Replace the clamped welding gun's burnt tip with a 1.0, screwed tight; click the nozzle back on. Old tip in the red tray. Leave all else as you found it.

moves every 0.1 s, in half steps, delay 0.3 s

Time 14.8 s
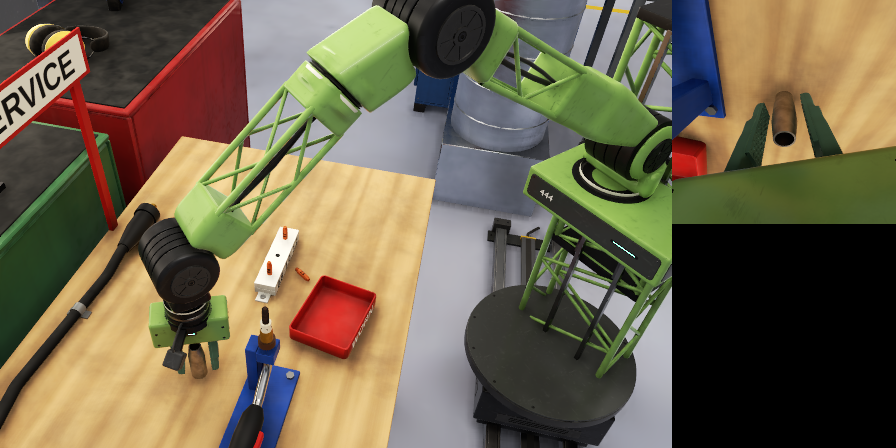C542 R454710390500600500402500481042e535579439

R500394500
R502394500500502500500
R504396499500504500500
R510408498500510498500
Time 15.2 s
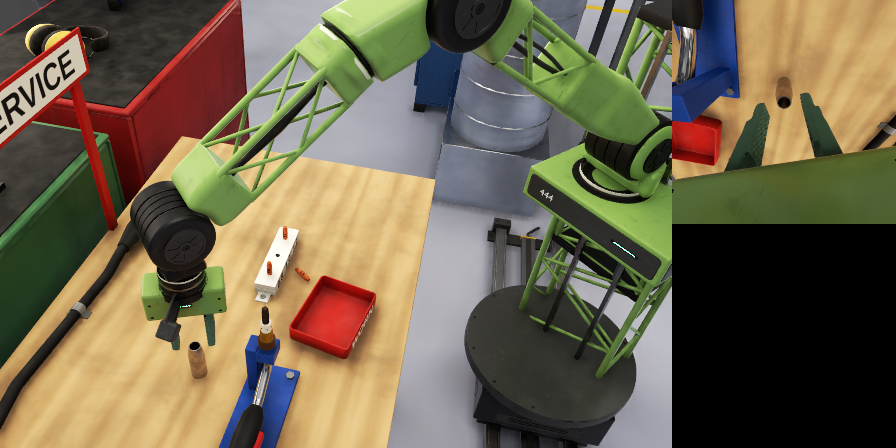C542 R453691390500600500402500481042e540571442

R520424496500518498500
R529442492500526500500
R539454491500536500500
R549474489500546500500
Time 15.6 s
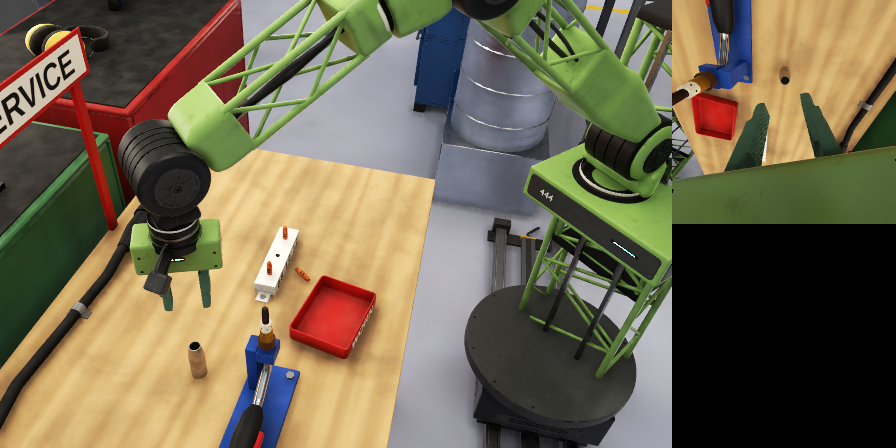C542 R455669390500600500401500485042e546561445

R559490487500554500500
R566502483500560500500
R568510485500564500478
R564518486500560498500
